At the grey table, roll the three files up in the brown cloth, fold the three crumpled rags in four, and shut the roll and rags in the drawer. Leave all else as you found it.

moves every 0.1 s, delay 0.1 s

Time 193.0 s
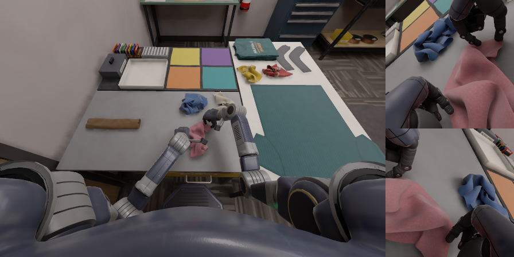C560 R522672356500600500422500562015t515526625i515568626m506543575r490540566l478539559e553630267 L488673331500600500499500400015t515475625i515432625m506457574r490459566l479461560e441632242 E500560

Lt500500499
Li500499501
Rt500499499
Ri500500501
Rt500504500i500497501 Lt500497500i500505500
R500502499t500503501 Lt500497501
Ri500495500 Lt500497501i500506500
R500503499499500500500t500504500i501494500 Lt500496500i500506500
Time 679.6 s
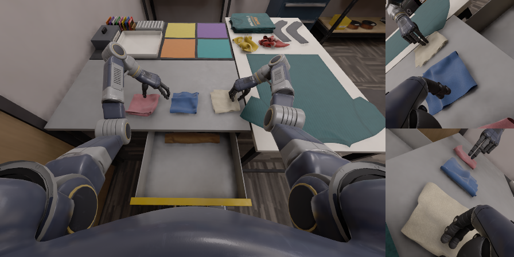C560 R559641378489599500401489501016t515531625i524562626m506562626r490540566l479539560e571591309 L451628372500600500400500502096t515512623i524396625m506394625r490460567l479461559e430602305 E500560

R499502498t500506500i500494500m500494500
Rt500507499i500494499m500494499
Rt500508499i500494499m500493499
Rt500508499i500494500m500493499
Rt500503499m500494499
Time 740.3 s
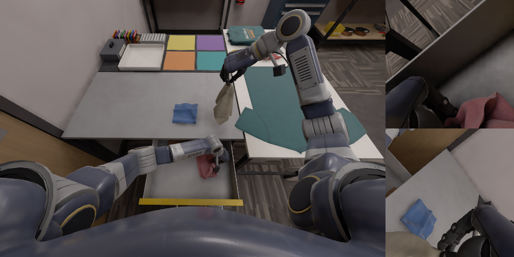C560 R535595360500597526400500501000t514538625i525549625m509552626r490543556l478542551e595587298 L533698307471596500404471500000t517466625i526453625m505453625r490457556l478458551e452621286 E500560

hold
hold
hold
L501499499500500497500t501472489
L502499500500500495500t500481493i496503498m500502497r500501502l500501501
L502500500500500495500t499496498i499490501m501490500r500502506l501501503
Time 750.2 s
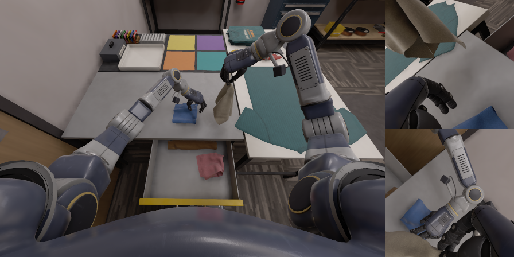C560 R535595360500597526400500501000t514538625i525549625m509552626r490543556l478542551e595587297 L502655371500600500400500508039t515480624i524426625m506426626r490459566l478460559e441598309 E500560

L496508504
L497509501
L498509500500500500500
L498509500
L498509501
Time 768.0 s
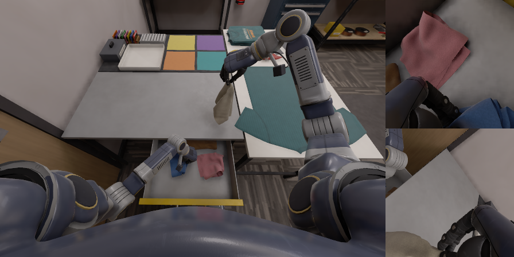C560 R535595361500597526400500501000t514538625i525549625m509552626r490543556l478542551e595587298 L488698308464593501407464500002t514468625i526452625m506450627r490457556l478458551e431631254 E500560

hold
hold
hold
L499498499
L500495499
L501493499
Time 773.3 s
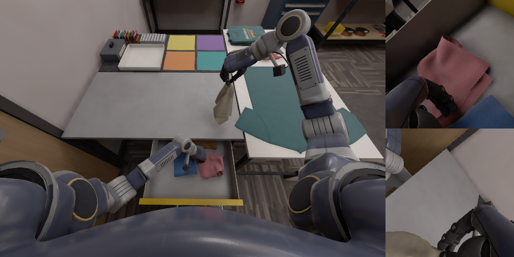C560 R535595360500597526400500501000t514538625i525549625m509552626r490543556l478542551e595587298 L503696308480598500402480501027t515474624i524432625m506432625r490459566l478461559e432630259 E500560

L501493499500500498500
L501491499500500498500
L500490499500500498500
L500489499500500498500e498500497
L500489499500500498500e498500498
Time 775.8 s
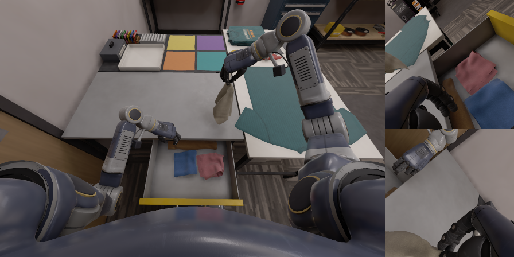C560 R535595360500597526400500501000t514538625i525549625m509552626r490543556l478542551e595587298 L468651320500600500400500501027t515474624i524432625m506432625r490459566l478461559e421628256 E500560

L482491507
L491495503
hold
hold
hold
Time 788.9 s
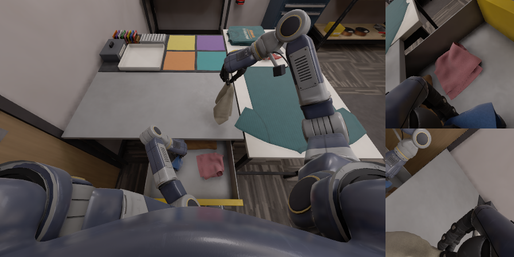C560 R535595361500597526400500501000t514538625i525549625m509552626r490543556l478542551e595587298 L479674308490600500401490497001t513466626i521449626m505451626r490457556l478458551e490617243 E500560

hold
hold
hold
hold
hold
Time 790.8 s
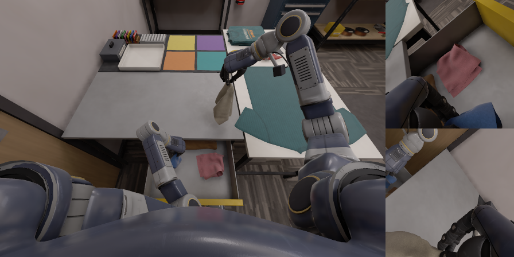C560 R535595361500597526400500501000t514538625i525549625m509552626r490543556l478542551e595587298 L476666308485599500401485498001t513466626i521449626m505451626r490457556l478458551e490617244 E500560

L482498499500501502500e495504508
L482499499500501502500
L483499499500501502500
L482498499500501502500
L483498499
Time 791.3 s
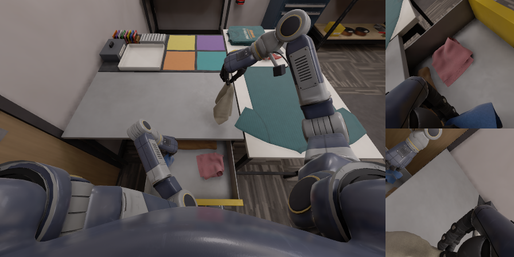C560 R535595361500597526400500501000t514538625i525549625m509552626r490543556l478542551e595587298 L466665308481598500402481500001t513466626i521449626m505451626r490457556l478458551e486620247 E500560

L486499499500501501500
L490499499
L495499499500500501500
hold
hold
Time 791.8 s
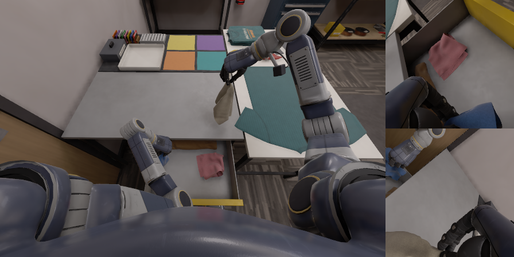C560 R535595361500597526400500501000t514538625i525549625m509552626r490543556l478542551e595587298 L460665308480598500402480501001t513466626i521449626m505451626r490457556l478458551e483622249 E500560

hold
L499500499
hold
hold
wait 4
Le488506496
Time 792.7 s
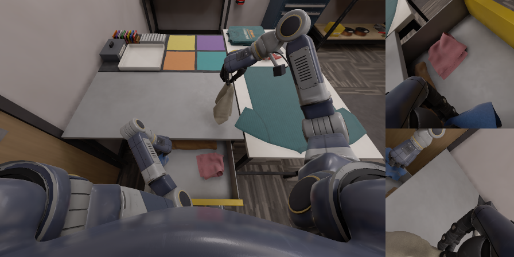C560 R535595361500597526400500501000t514538625i525549625m509552626r490543556l478542551e595587298 L460665308479598500402479501001t513466626i521449626m505451626r490457556l478458551e483622249 E500560

Le475513490
Le470514489
Le469513490
Le468512491
Le467510493
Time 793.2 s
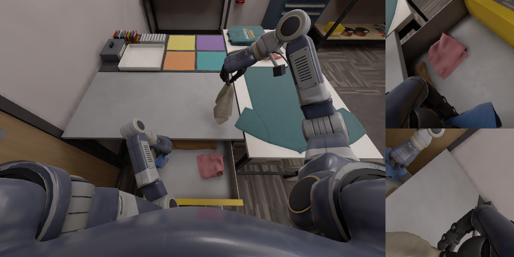C560 R535595361500597526400500501000t514538625i525549625m509552626r490543556l478542551e595587298 L460665308479598500402479501001t513466626i521449626m505451626r490457556l478458551e471628244 E500560

Le474506495
hold
L500500499
hold
hold
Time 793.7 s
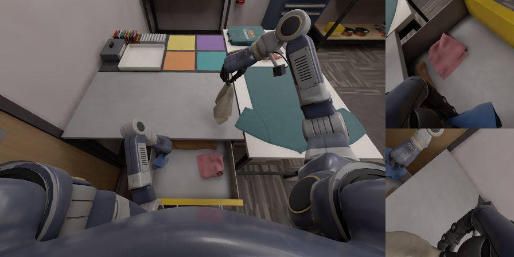C560 R535595361500597526400500501000t514538625i525549625m509552626r490543556l478542551e595587298 L460665308479598500402479501001t513466626i521449626m505451626r490457556l478458551e461631242 E500560

hold
hold
hold
L500505499500500501500
L500510498500500502500
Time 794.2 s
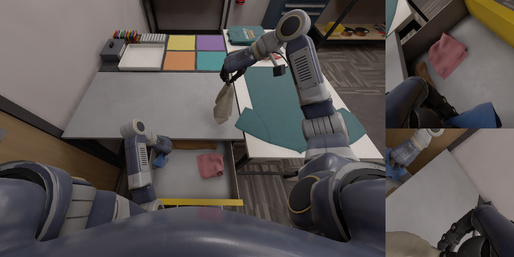C560 R535595361500597526400500501000t514538625i525549625m509552626r490543556l478542551e595587298 L460665308479598500402479501001t513466626i521449626m505451626r490457556l478458551e461631242 E500560

L500511498500500502500
L502511499500500502500
L513513498500500502500
L525516498500500502500
L527516499500500502500e514495493
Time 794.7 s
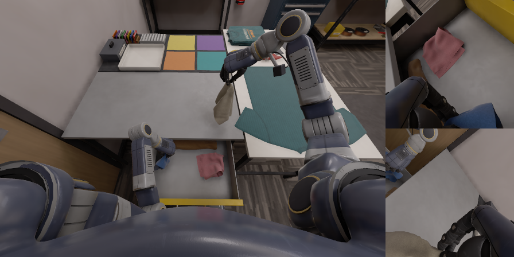C560 R535595361500597526400500501000t514538625i525549625m509552626r490543556l478542551e595587298 L464672308475597500403475501001t513466626i521450626m505451626r490457556l478458551e463630240 E500560

L524514499501500502500
L520513499501500502500
L518513499500500502500
L517513499500500502500
L516514499501500502500
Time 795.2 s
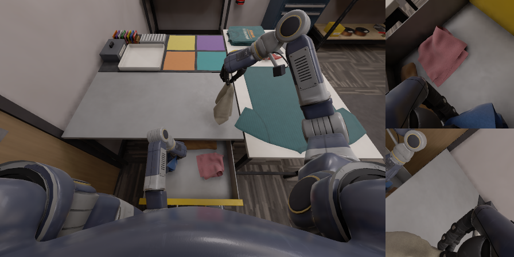C560 R535595361500597526400500501000t514538625i525549625m509552626r490543556l478542551e595587298 L476680308471596500404471501001t513466626i521450626m505451626r490457556l478458551e468628237 E500560

L516514499501500502500
L516514499500500502500
L515514499500500502500e507498502
L514514499500500502500
L513513499501500502500
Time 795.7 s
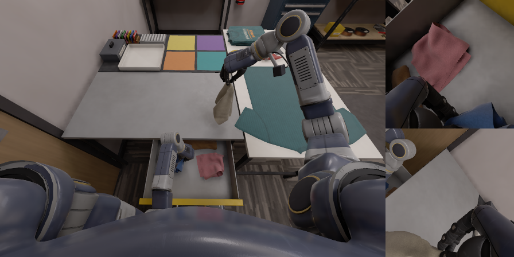C560 R535595361500597526400500501000t514538625i525549625m509552626r490543556l478542551e595587298 L485689308467594500406467501001t513466626i521450626m505451626r490457556l478458551e470627236 E500560

L512512499501500502500
L511511499500500502500
L510511500500500502500
L508509500
L506507499
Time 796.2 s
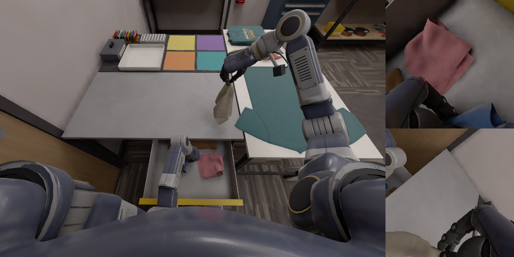C560 R535595361500597526400500501000t514538625i525549625m509552626r490543556l478542551e595587298 L491695308463593500407463501001t513466626i521450626m505451626r490457556l478458551e473626237 E500560

L504505499
L503504499
hold
hold
hold
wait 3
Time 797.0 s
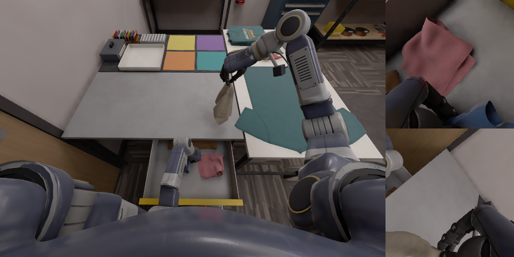C560 R535595361500597526400500501000t514538625i525549625m509552626r490543556l478542551e595587298 L493698308463593500407463501001t513466626i521450626m505451626r490457556l478458551e474626238 E500560

L498500499
hold
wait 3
L501499500500500499500t504471489i499512495m500511493r500501501l500500501
L502499500500500498500t503485494i502499499m501500497r500502503l500500503
L503499499500500497500t502502498i502487500m501486500r500501505l501502507
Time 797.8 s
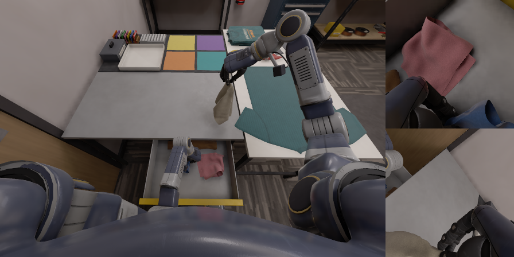C560 R535595361500597526400500501000t514538625i525549625m509552626r490543556l478542551e595587298 L493698308463593500407463501001t513466626i522450626m504451626r490457556l478458551e474626238 E500560

L503499499501500497500t501509499i501484500m503483500r500501505l501502504
L502499499501500497500t501512500i500484499m502485499l500501502
L502500499500500497500i500492500m501493500r500500502l500500502
L502500499500500497500t500502500i500498500r500500502
L503499499500500496500i500501500m500501500r500500502
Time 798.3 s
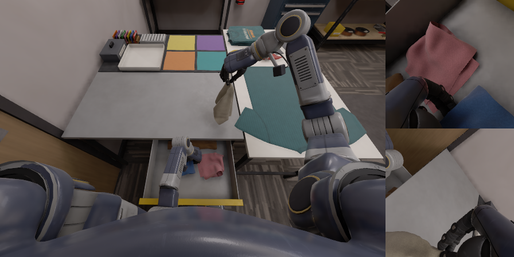C560 R535595361500597526400500501000t514538625i525549625m509552626r490543556l478542551e595587298 L495698308468595500405468500028t515474624i524431625m507431625r490459562l478460557e474626238 E500560

L503499500500500496500r500500502l500500501
L502499500500500497500
L502500499500500497500r500501501
L502500499500500497500r500501501l501501501
L501499499
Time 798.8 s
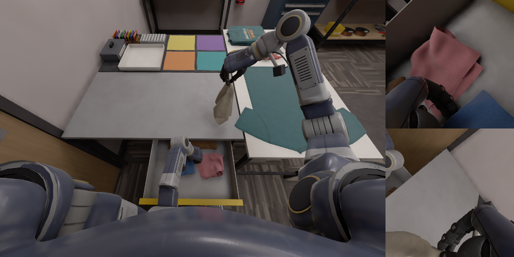C560 R535595361500597526400500501000t514538625i525549625m509552626r490543556l478542551e595587298 L497698308474597500403474500027t515474624i524432625m506432625r490459565l478460559e474626238 E500560

L500499499
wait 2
L500499499
L501498499500500499500
L501497499500500498500
L501496499500500497500
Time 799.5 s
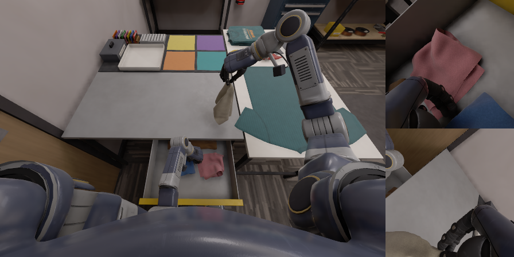C560 R535595361500597526400500501000t514538625i525549625m509552626r490543556l478542551e595587298 L498697308476597500403476501027t515474624i524432625m506432625r490460566l479461560e474626238 E500560

L501496499500500497500
L501496499501500497500
L501496499501500497500
L501495499500500498500
L501493499500500498500
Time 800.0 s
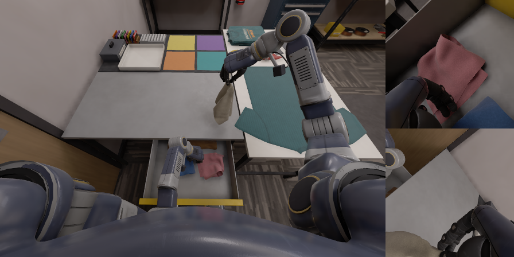C560 R535595361500597526400500501000t514538625i525549625m509552626r490543556l478542551e595587298 L499695308482598501402482500027t515474624i524432625m507432625r490460566l479461560e474626237 E500560

L501490499500500497500
L500489499
L500489499500500498500
L500489499500500497500
L499489499
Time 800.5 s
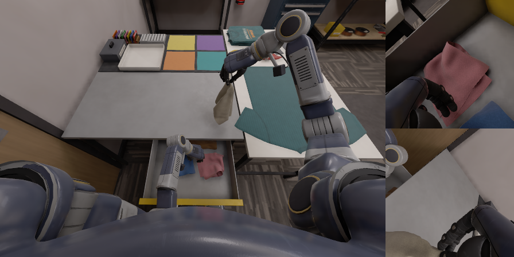C560 R535595361500597526400500501000t514538625i525549625m509552626r490543556l478542551e595587298 L500690308485599501401485501027t515474624i524432625m507432625r490460566l479461560e474626236 E500560

L499488499500500498500
L497487499500500497500e504498500
L490486498500500497500
L483484497500500496500
L477482496500500496500
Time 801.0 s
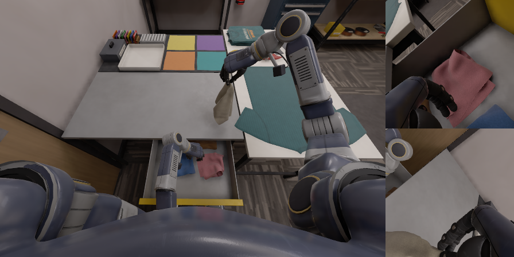C560 R535595361500597526400500501000t514538625i525549625m509552626r490543556l478542551e595587298 L498684308491600501400491500027t515474624i524432625m507432625r490460566l479461560e474625235 E500560

L475481496500500496500
L474482496499500495500e496502503
L473483496500501496500e497502504
L471488495502500498500e497502501
L469494493503500499500e499501498
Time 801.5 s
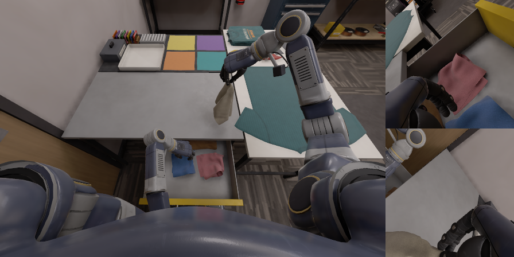C560 R535595361500597526400500501000t514538625i525549625m509552626r490543556l478542551e595587298 L485674306499600501400499501027t515474624i524432625m507432625r490460566l479461560e472626235 E500560

L468497492504500499500e500499498
L468498492505500500500e501499498
L467498492505500500500e501500500
L468498492505500500500e500501502
L474499493504500501500e498501503
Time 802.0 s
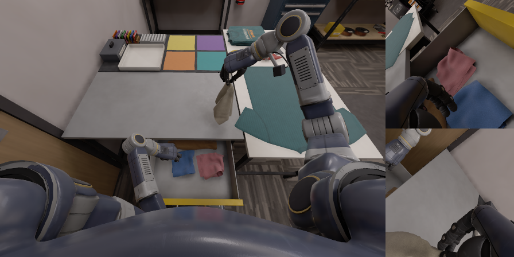C560 R535595361500597526400500501000t514538625i525549625m509552626r490543556l478542551e595587298 L468671303501600510400501501027t515474624i524432625m507432625r490460566l479461560e473626234 E500560

L482500495502500501500e497501502
L490499497e497501502
hold
hold
hold
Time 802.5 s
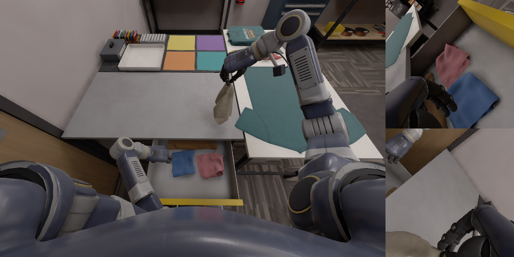C560 R535595361500597526400500501000t514538625i525549625m509552626r490543556l478542551e595587298 L459671301500599514400500500027t515474624i524432625m507432625r490460566l479461560e472626235 E500560

hold
hold
L500500499
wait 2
L504500499t500496500i500503500m500504500
L510501499i500504500
L517501498499500500500t500496500i500504500m500505500
L524501497498500500500t500496500i500504500m500504500
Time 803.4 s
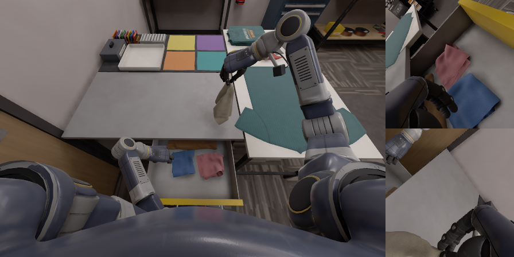C560 R535595361500597526400500501000t514538625i525549625m509552626r490543556l478542551e595587298 L462671301500599514400500500022t515471624i524434625m506435625r490460566l479461560e474626234 E500560

L531502496498500500500t500501500i500499500m499500500e513492492
L535502496497500500500t500494498i500503499m500503499l500500499e515491491
L536502496497500500500t500498500i500503500m500501500l500499500e512491491
L536502496498500499500t501494499i500503500m500503499e510492491
L536502496498500499500t501487496i499506498m500506497r500500497l500500498e509492492
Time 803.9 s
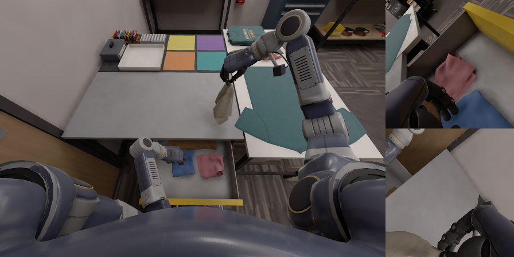C560 R535595361500597526400500501000t514538625i525549625m509552626r490543556l478542551e595587298 L479672299500600508400500501012t515466623i524439625m506439625r490460566l479461559e480621229 E500560

L536502496497500500500t500501501i500500501m500500501r500500501l500501500e509493493
L536503496497500500500t499500500i500501500m500500501r500500501e509493495
L536503496498500500500t499508503i501498501m500497502e508493496
L535502496498500499500e508493497
L533502496498500499500t500504501e508494498
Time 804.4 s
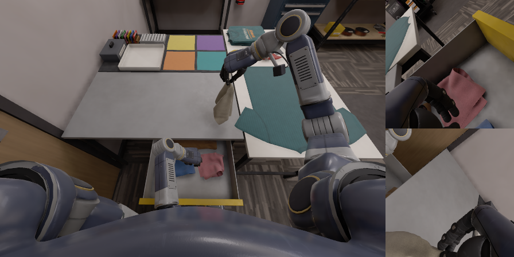C560 R535595361500597526400500501000t514538625i525549625m509552626r490543556l478542551e595587298 L500674297500600503400500501007t515463623i523441625m506441625r490460566l478461559e485617225 E500560

L531504496i500499500m500499500e508494499
L529505496499500500500e507494499
L526505497e506495500
L525506497e505496500
L525506496e505496500
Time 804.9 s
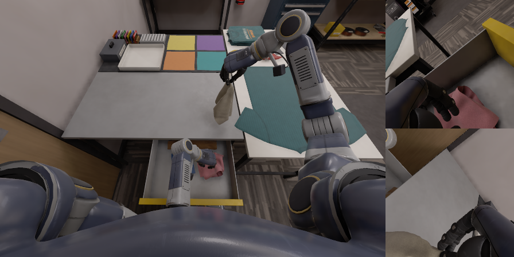C560 R535595361500597526400500501000t514538625i525549625m509552626r490543556l478542551e594587298 L517677295500600500400500501013t515467624i524440625m506439625r490460566l478461559e489614225 E500560

L524506497e506496501
L524506497e506496502
L524506497e506496502
L522505497e505496503
L518504497e505496503
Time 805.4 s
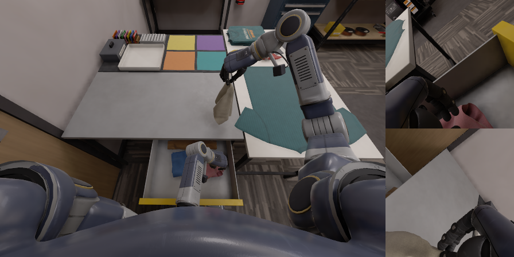C560 R535595361500597526400500501000t514538625i525549625m509552626r490543556l478542551e594587298 L531680294500600500400500501013t515467624i524440625m506439625r490460566l478461559e492611225 E500560

L512503498
L507501499
L503500499
hold
hold
